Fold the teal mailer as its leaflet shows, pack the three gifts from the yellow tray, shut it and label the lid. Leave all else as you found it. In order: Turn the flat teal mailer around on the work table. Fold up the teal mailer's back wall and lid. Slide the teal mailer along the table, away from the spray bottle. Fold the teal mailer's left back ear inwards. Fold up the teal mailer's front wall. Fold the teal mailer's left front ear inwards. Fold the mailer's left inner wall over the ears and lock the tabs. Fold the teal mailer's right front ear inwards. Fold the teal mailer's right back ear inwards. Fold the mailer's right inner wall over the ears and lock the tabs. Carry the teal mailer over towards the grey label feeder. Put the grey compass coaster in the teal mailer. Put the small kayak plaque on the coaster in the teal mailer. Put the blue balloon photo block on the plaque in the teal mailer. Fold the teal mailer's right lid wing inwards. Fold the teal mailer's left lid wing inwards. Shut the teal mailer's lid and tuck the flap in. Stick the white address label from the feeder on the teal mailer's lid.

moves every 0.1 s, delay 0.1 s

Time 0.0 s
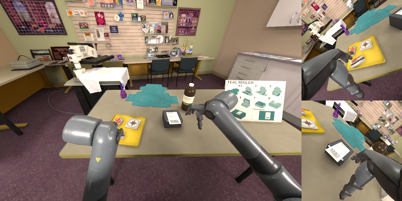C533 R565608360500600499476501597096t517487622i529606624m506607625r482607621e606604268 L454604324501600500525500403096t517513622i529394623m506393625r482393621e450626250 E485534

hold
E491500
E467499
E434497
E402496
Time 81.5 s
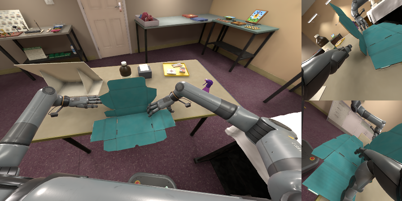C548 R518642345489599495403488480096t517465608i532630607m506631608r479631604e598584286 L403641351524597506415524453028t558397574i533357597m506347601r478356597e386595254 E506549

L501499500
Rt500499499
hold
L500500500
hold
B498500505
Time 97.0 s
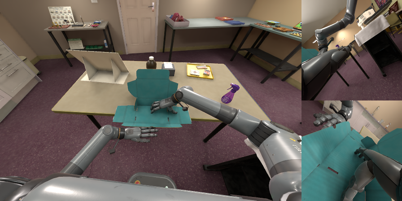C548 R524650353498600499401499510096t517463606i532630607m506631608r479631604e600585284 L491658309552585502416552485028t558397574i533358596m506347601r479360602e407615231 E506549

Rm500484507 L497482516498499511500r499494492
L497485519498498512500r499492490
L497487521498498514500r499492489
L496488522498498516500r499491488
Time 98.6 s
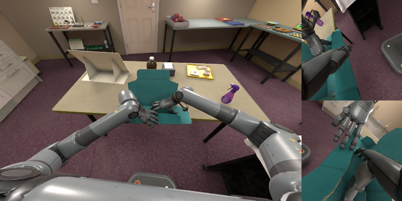C548 R525650354498600500401498511096t516463606i532630607m506630608r479631604e600585285 L486642328473596500405473485028t558397574i533358596m506347601r477349584e408609277 E506549

Rt503505504 Lm500501501r501505509
Lr501506510
Rm500486507 Lr501507510
Lr501508511
Lm500499499r501508511
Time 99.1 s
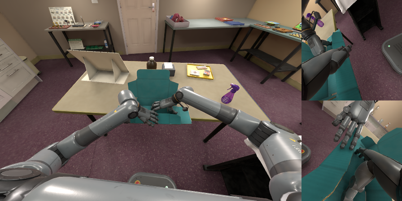C548 R525650354499600500401499511096t516463606i532630607m506631608r479631604e601585285 L487641328474597500404474485028t558397574i533358596m506348602r477350588e408609276 E506549

Rm500487507 Lr501509512
Rt504504504
R503515499 L498515506r501509512
L498516506r501510512
L498517506r501511514
L498518506r501510512
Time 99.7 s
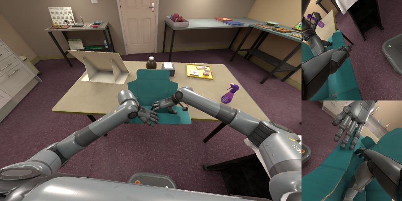C548 R525650354499600500401499511096t516463606i532630607m506631608r479631604e600585285 L487641328475597501404475485028t558397574i533358596m506347601r478351591e408609276 E506549

Rm500487506 Lr501510513
L497518506r501512514
Lr502513515
Lr502514516
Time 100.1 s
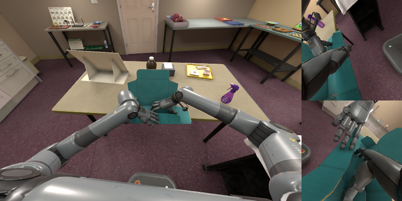C548 R525650354499600500401499511096t517463606i532630607m506631607r479631604e600585285 L487642328475597502404476485028t558397574i533358596m506347601r477350590e408609276 E506549

Lr502515516
Lr502515517
Lr502516517
Rt504504503 L496519505r502517517
Lr502518518
L496520505r502519519
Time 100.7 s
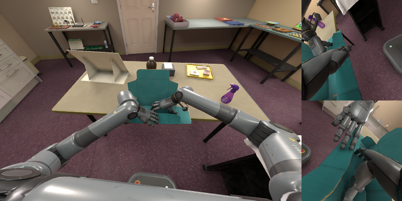C548 R524650354499600500401499511096t517463606i532630607m506631607r479631604e600585285 L487642328476597502404477485028t558397574i533358596m506347601r478351591e407609276 E506549

R503515498 L496521505r502520519
L496522505r502520520
Rm500488506 Lr502521520
Lr503522520
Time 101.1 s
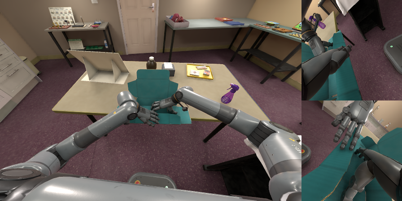C548 R525650354499600500401499511096t517463606i532630607m506631607r479631604e600585285 L487642328477597503404478485028t558397574i533358596m506347601r478352591e407609275 E506549

Rt504503503 L496521506r503523521
hold
Lr503523521
L495522505r503524521
Lr503524522
Rm500489507 Lr503525522
Lr503525523
Lr503526523
Lr503527524
Rm500489506 Lr503529524
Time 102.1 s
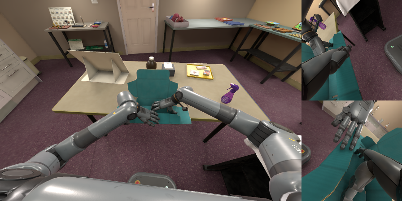C548 R524650354499600500401499511096t517463606i532630607m506631608r479631604e600585286 L488642329478598504403479485028t558397574i533358596m506347601r478353594e407609275 E506549

hold
hold
hold
Lr503529524
hold
Lr503530524
Lr503530524
Lr503531523
hold
hold
hold
hold
Rm500490505 Lr503530523
hold
hold
hold
hold
hold
Rm500490506
hold
hold
hold
hold
Rt503503503
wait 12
Rt503502502
L493522504489495513500
L493515501489495507500
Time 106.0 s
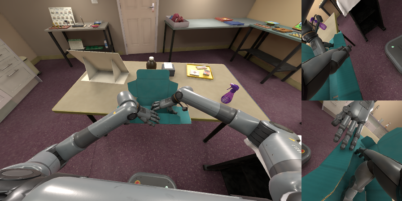C548 R524650354499600500401499511096t517463606i532630607m506631607r479631604e600585286 L488642329479598504403480485028t558397574i533358596m506347601r478355596e407609275 E506549

Rm500490507 L492507497489495501500
L491505491491495496500
L493506486494496492500r502520512
R503515498 L496508482497498491500r501509504
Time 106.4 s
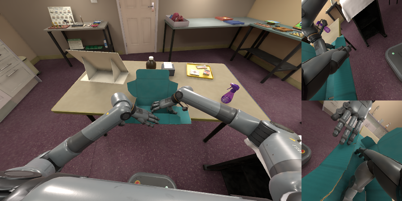C548 R524650353499600499401499510096t518463606i532630607m506631607r479631604e600585284 L486641324491600498402491484028t558397574i533358596m506347601r480377615e404610268 E506549

L497509481499499492500r501500500
L497510481500499493500r500494497e494502466
L495511482500500492500r499486492e494500464
Rt501503503m500491506 L484512481501501491500r498479485
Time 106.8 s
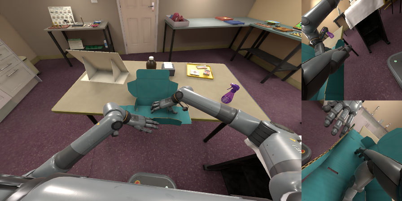C548 R524650353498600500401498510096t518463606i532630607m506631608r479631604e600585284 L486643315506600498402505483028t558397574i533358596m506347601r481379616e400611253 E506549

L472512480503501491500r498481485
L461510482503500493500r499488489
L453509485502499497500r499494493
Rt500503503 L451508489500496501500e488475463
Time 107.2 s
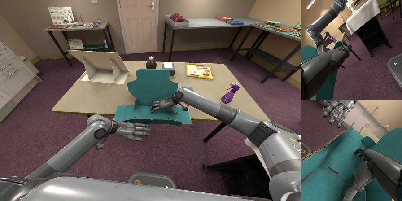C548 R524650353498600500401498510096t518463606i532630607m506631608r479631604e600585284 L473647306518598503403518483028t558397574i533358596m506347601r478358600e393604233 E506549

R503515498 L451507492499494504500e493478468
Rt500503502m500491505 L450507492498493506500e495479472
L454506493498493506500
L472504496
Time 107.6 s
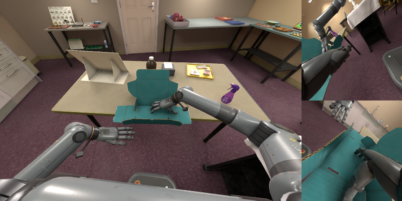C548 R524650353498600499401499510096t517463606i532630607m506631607r479631604e600585284 L450649301512599504404513474028t557397574i533358596m506347601r478356597e389594218 E506549

L491503500
L499502502499500501500
hold
L500502504
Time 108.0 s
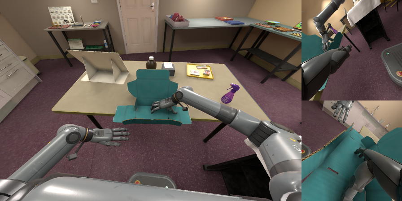C548 R524650353499600499401499510096t517463606i532630607m506631607r479631604e600585284 L446650301510599503404511473028t557397574i533358596m506347601r478356597e388591214 E506549

Rt500503502m500491506 L495504517497498502500
L490506530495496503500
L489503536496498503500
L490499536
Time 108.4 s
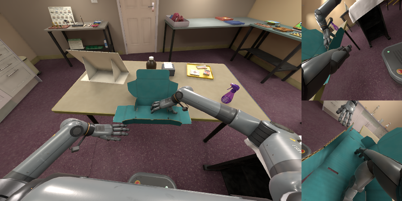C548 R524650353499600499401499510096t517463606i532630607m506631607r479631604e600585284 L443651309507600499405507469028t558397574i533358596m506347601r478356597e387593221 E506549

Rt500503502 L496496537500502503500
L502497537500505505500
L506497538500508505500
L510497538500510504500
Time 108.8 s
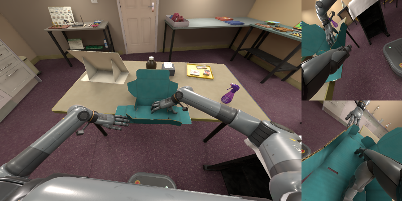C548 R524650353499600499401499511096t517463606i532630607m506631607r479631604e600585284 L441650324501600498403501475028t558397574i533358596m506347601r478356597e385596239 E506549

L513497537500511504500
L514498535499513504500
Rt500502502 L515498531499515504500
L517498527500516504500
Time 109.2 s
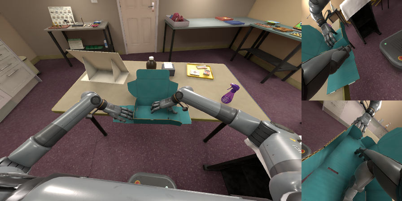C548 R524650353499600499401499511096t517463606i532630607m506631607r479631604e600585284 L446649339495600498400494494028t558397574i533358596m506347602r478356597e388597260 E506549

L520498522501517504500
Rm500491507 L523497519501517505500
L528497512500516504500
L530498505500514503500i500501501
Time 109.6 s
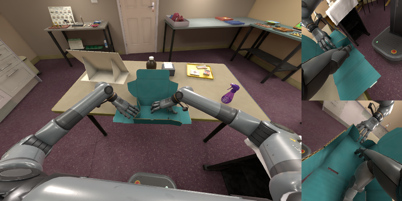C548 R524650353499600499401499511096t517463606i532630607m506631607r479631604e600585284 L455647348488599501403488520028t558397574i533358597m506347601r478356597e396597278 E506549

L520500502500508501500
Rm500491506 L506501501i500500501
hold
Li500499500
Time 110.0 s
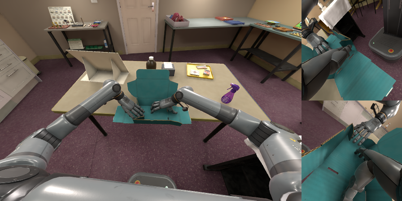C548 R524650353498600500401498510096t517463606i532630607m506631608r479631604e600585284 L462647348486599502406486530028t558397574i533359598m506347601r478356597e401597284 E506549

L500502502500500500500i500498498
hold
Li500500499
Rm500491505 Li500500499
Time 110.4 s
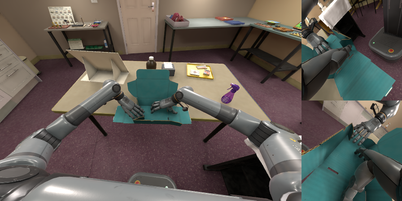C548 R524650353498600500401498510096t517463606i532630607m506631608r479631604e600585284 L462647348487599503406486530028t558397574i533358597m506347601r478356597e400597284 E506549

Li500499498
Li500498498
L501501502
L498501502500499500500
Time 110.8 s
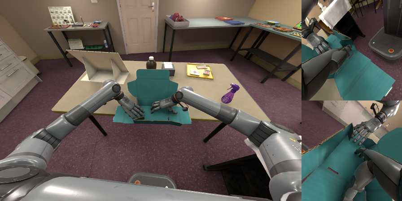C548 R524650353499600499401499511096t517463606i532630607m506631607r479631604e600585284 L462647348487599503406486530028t558397574i533357596m506347601r478356597e400597284 E506549

L486502500500495500500i500499499
L473504497499491499500
L471505492499487497500r500500501
L476506487499484496500
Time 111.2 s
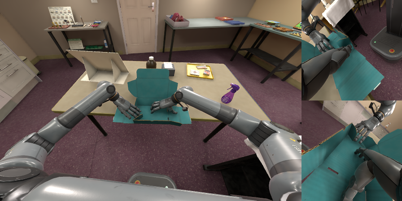C548 R524650353499600499401499511096t517463606i532630607m506631607r479631604e600585284 L454647347488599501403488521029t557397574i533356595m506347601r478356596e397597280 E506549

Rm500491506 L482506482499483495500
L486505479499483495500i500501501r500500499e486503460
L488504475500484496500r500499498e488502457
L488504471500485496500i500501501r500499498
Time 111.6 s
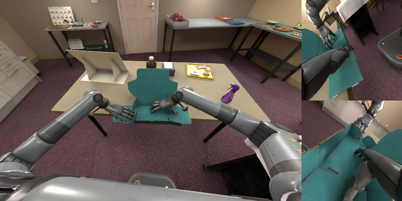C548 R524650353499600499401499511096t517463606i532630607m506631607r479631604e600585284 L447649338495600499400495495029t557397574i533357596m506347601r478356597e389597264 E506549

L489504466500486495500r500501500
L489504462501489495500r500501501
L491502457502494493500
L493500456503498492500
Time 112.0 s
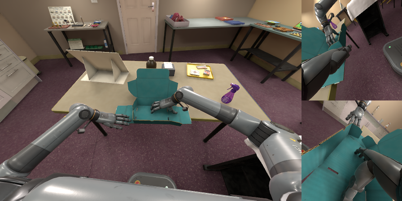C548 R524650353499600499401499511096t517463606i532630607m506631607r479631604e600585284 L442649321504600500403504476028t557397574i533357596m506347601r478356597e385595241 E506549

L496500473502500495500
L499501492
hold
Rt500503503
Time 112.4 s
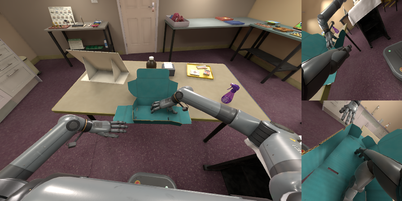C548 R524650353499600499401499511096t517463606i532630607m506631607r479631604e600585284 L441648311510599504404511475028t558397574i533357596m506347601r478356597e385592224 E506549

L503502501499501499500
Rm500491507 L519505499498502496500
L535509497498502493500
L542510497498502491500
